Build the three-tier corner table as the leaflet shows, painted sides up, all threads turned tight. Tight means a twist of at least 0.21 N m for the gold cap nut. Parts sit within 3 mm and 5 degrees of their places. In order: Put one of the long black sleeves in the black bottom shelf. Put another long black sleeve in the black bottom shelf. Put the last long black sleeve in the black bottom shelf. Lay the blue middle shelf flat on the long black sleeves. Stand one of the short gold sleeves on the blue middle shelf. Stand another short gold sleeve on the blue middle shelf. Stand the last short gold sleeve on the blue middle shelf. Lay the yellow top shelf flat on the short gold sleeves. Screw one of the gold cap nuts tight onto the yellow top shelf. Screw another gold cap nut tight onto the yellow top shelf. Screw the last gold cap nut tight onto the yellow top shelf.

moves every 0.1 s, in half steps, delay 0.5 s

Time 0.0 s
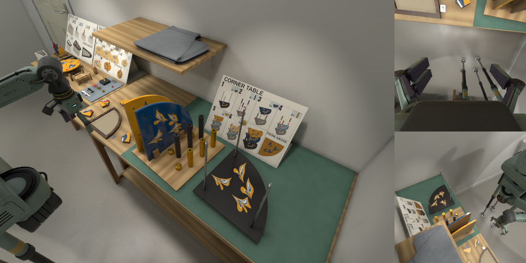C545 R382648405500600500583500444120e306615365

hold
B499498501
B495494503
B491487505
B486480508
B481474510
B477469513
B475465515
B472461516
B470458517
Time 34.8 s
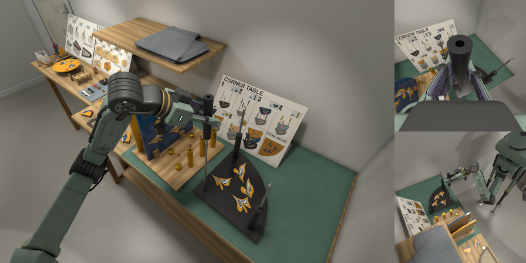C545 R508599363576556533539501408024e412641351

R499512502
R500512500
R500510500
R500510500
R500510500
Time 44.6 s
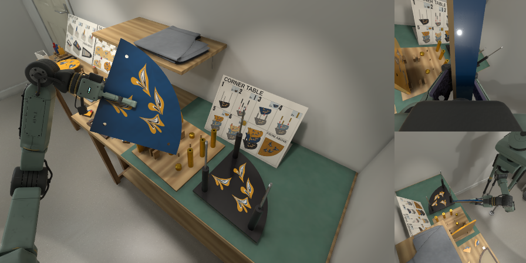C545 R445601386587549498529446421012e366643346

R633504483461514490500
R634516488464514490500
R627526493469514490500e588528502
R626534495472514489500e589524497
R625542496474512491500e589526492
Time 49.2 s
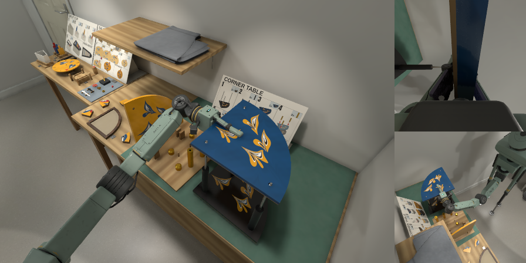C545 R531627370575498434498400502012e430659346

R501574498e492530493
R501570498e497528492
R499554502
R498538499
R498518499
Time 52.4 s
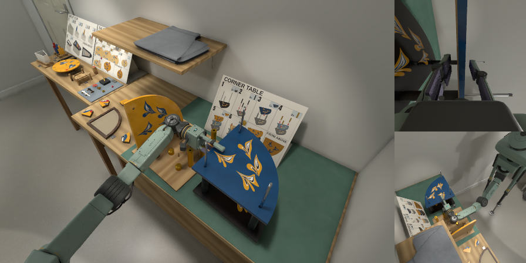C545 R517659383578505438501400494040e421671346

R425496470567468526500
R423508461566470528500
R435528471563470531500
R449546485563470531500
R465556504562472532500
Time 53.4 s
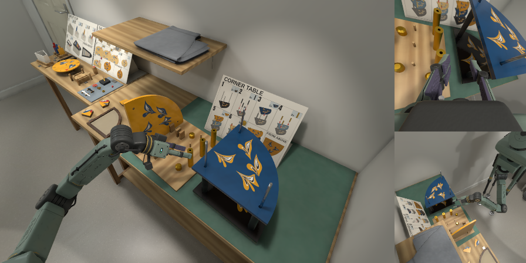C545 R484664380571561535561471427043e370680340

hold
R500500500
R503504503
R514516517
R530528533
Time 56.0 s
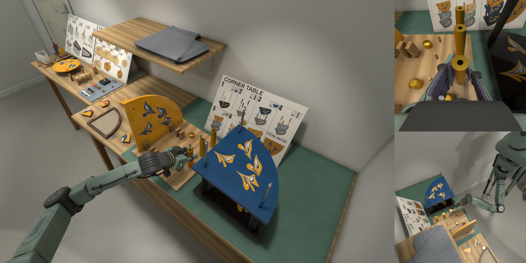C545 R493684397556556561573501432024e377684341

R516392506505496504500e532426533
R529384509508496507500e547412535
R544378514511494509500e561398534
R549384516511494509500e570398526
R555384516508492509500e578400517
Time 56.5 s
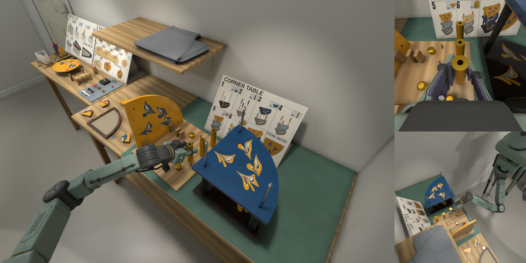C545 R493669397556556561574501432024e379674345

R556384514502492507500
R556382511499494504500
R555382510495498503500
R557384510492502501500e585406478
R563388506490506497500e584408469
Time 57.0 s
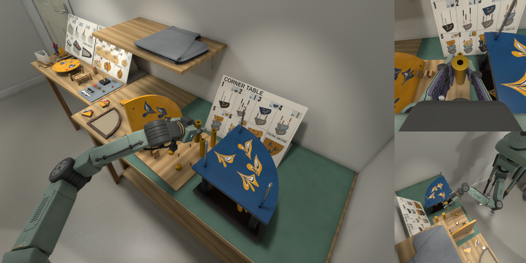C545 R504640401548555568576511436024e395649352

R573396507490514494500
R584406509491524492500
R593434511496538489500
R593458511503546487500
R577486511506542487500
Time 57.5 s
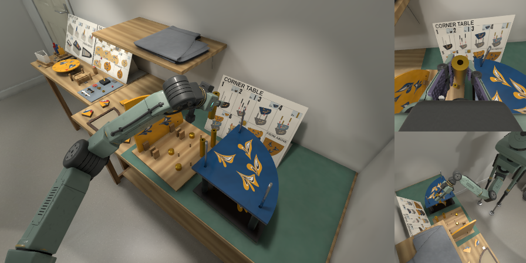C545 R519610403546561564577509436024e418625348

R554508507506530490500
R529528506504518493500
R510540506
R500532506
R499514502
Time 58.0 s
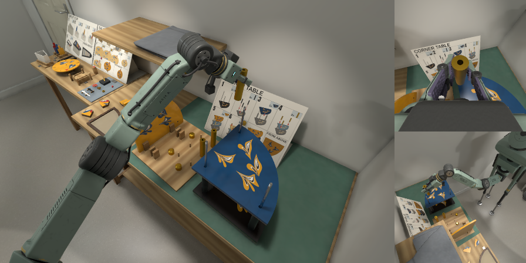C545 R541594404568559543553501415024e440612335

hold
hold
hold
R500504500
R500508500
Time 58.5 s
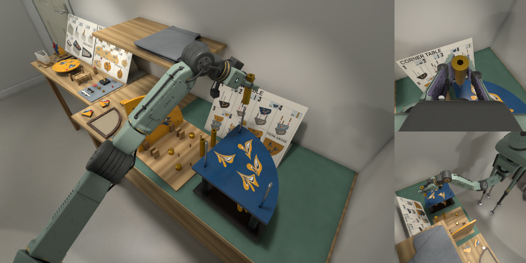C545 R545601405574556538546501411024e440618338

R500512500
R500512500
R500512500
R499510502
R499510502
R500510500
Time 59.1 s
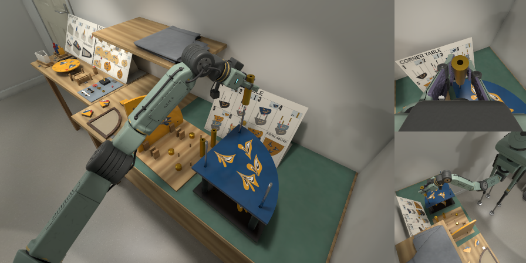C545 R545601405573556538546501411024e439619339

R501510498
R500512500
R500512500
R500510500e490502505
R500506500
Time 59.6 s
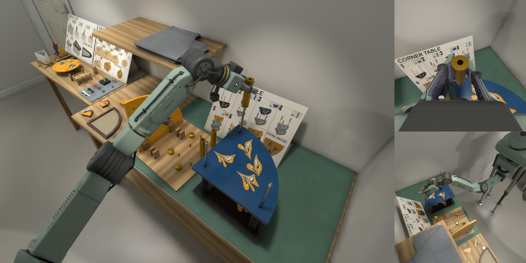C545 R545604405573556538546501411024e438622340

hold
hold
R500524500
R500552500
R499584502
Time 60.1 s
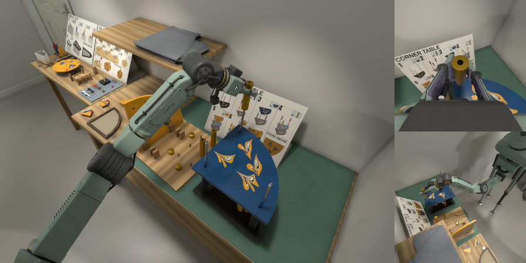C545 R545607405573556538546501411024e436623341

R500598500
R500602500
R500596500e477562515
R500576500
R500548500
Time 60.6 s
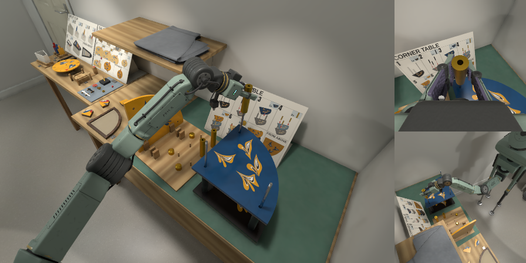C545 R545614405573556539546501411024e433631345

R500522497
R500508500
hold
hold
R500500500500500500520
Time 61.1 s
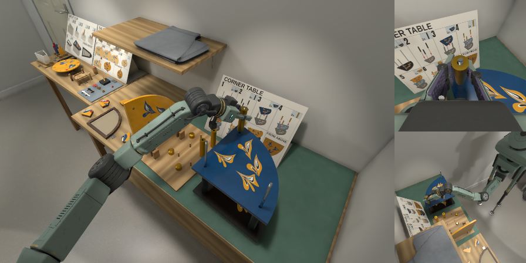C545 R545637405574556538546501411024e428647348

hold
hold
hold
hold
hold
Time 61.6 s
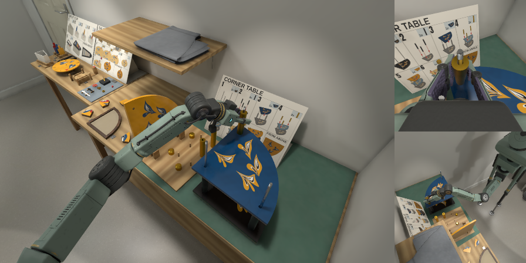C545 R545639405573556538546501411024e427647348

hold
hold
R479484490
R462470480
R446464474
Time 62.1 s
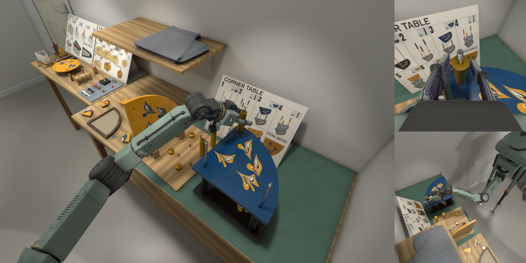C545 R545639405573556538546501411044e427647348

R441476473
R422500478500502500500
R401526481e407550510
R390552487501498498500e392568503
R393570493503490497500
R402590500503476497500
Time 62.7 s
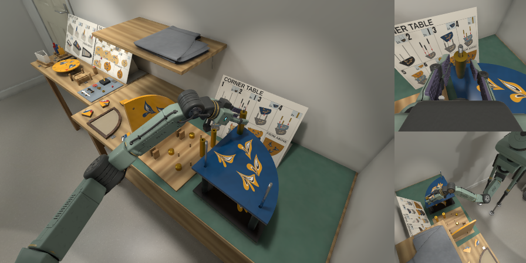C545 R536633401574556539546501411044e419648350

R418600506501466496500
R432610505498462499500
R442612503495466503500e464572469
R457590500493476505500e475546476
R467568498493484505500
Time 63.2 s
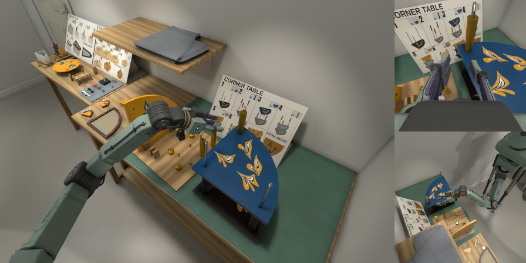C545 R511644398573553544551502414044e394667350

R483536498496492505500
hold
hold
hold
R515516516
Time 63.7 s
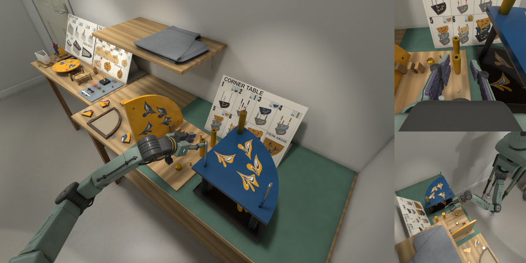C545 R496669399558554560572500431044e385684342

R531532534498500499500
R543544545
R543544548
R539540544
R531532534e525496505
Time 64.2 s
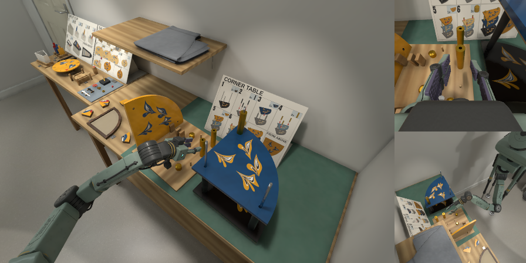C545 R494672399556556561573501432044e386685342

R518516518
R506504508
hold
R500500500500500500460
R500502500500500500460
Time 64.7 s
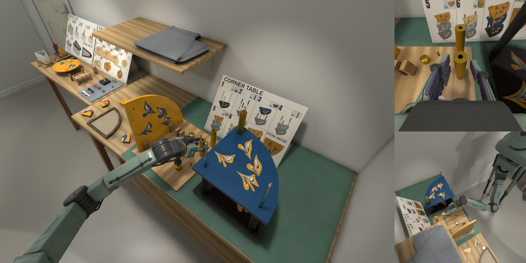C545 R505683410556557560573500432044e394685343

R501500498500500500460
R500500500500500500460
hold
R500500500
hold
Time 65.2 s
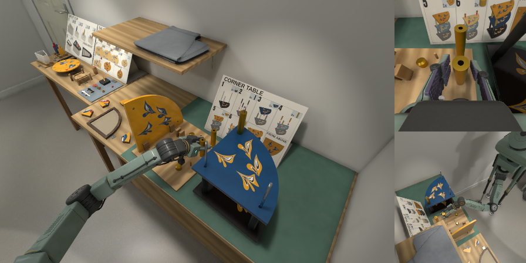C545 R506684412556556561574500432043e395685343

hold
hold
hold
R500476500
R500448500
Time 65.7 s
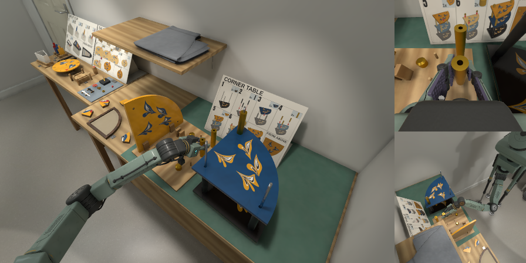C545 R506684412556556561574500432024e395685343

R501418498
R504404495502500501500e512442523
R509394487502500504500e518428526
R514382475505502507500e525418526
R520382464506502508500e531416522
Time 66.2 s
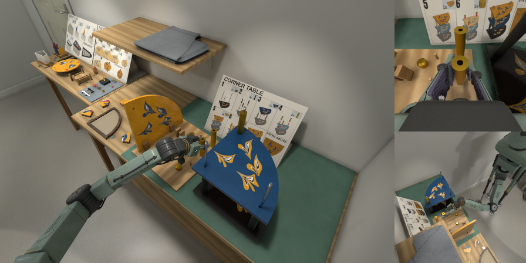C545 R506679412556556561573500432024e395682344

R526384457505502510500e538414517
R531384448505502510500e548410512
R533390444503504508500e546416505
R534392439502504507500e550416500
R533394436500504506500e551418493
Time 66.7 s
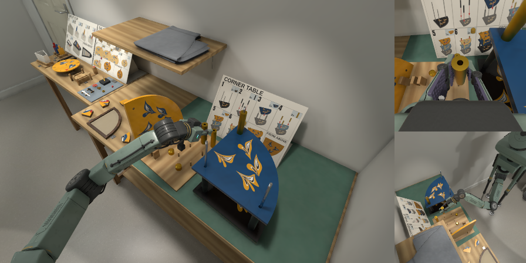C545 R509652407554557562573505432024e401664350

R534400432499502504500e553420487
R537398426496502502500e558418481
R538404422493504499500e556426477
R541414419491506498500e555436473
R542418415493508496500e553438469
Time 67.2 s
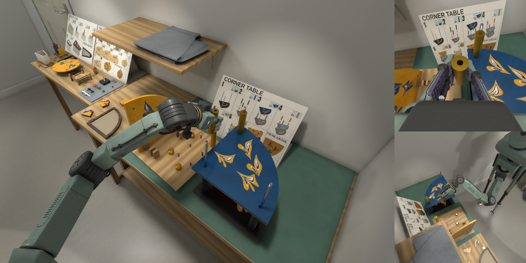C545 R517623392552559562570512430024e413642351

R545422407492512493500e551444468
R548434401492518493500
R550448395492522493500
R555468389497530492500
R559484385499538492500
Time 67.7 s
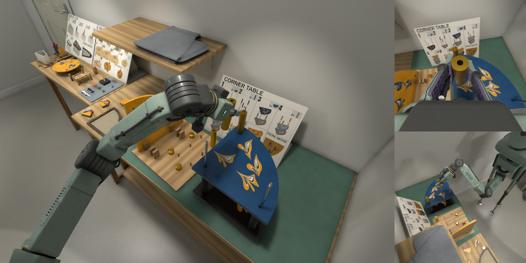C545 R527599371555562556567507426024e428623345

R558508389502544491500e529526493
R554526394504546493500
R542542417505538494500
R528550445504528495500
R514552475
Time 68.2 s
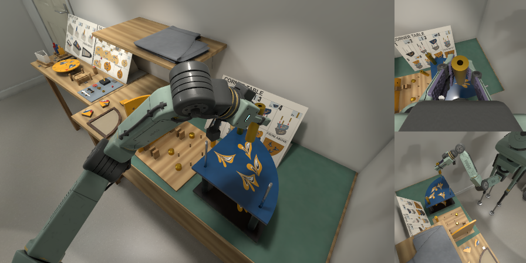C545 R540587343569561539549500413024e440617338

R504546493498506499500
R500528500500502500500
hold
hold
hold
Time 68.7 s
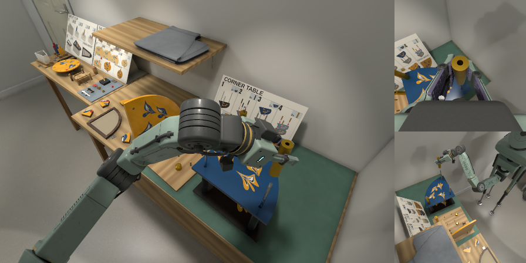C545 R550597325580556520523502403024e444629338

R500502500
R500506500
R500510500
R500512500
R500512500
R500510500
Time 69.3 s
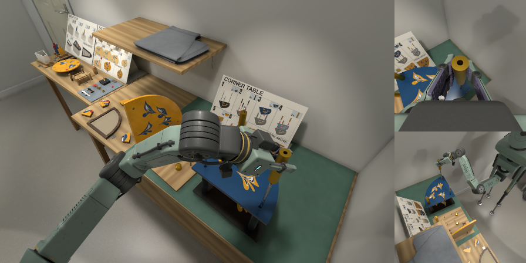C545 R550601325581556519522502402024e444632339

R500510500
R500510500
R500510500
R500510500
R500510500
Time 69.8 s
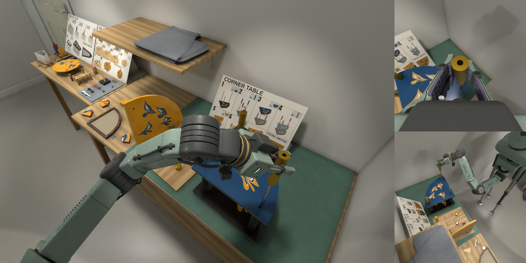C545 R550603325581556519522502402024e443634340

R500510500e495502503
R500508500
hold
R500502500
hold
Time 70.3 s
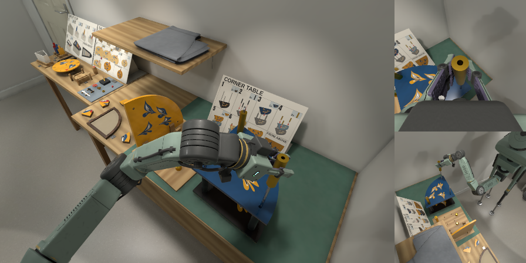C545 R550606325581556519522502402024e443636340

hold
R500524500
R500552500
R500582500
R500596500e477570512
R500602500e472570511
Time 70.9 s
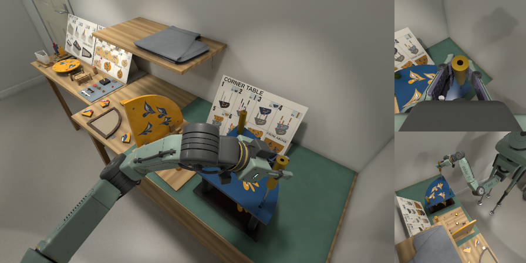C545 R550607325581556519522502402024e442636341

R500596500
R500576500499500502500
R500552500
R498526499
hold
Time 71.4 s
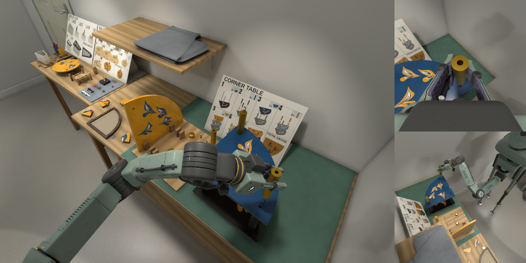C545 R550625325581556519522502402024e438651343

hold
hold
R500500500500500500520
hold
hold
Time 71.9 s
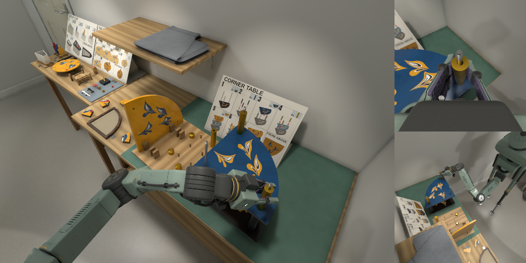C545 R550639325581556519522501402024e435659343

hold
hold
hold
hold
hold
R480486496
